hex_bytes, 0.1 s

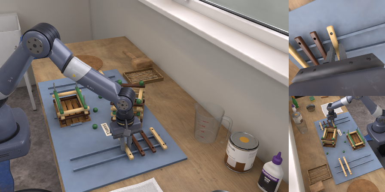R -57 756 830, 0 100 0, -91 0 -41, 15. Base. Camera 794, 1 53 85, 100 -2 0

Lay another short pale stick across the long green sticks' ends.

7F37FE7987FA7FF839FFF800800800
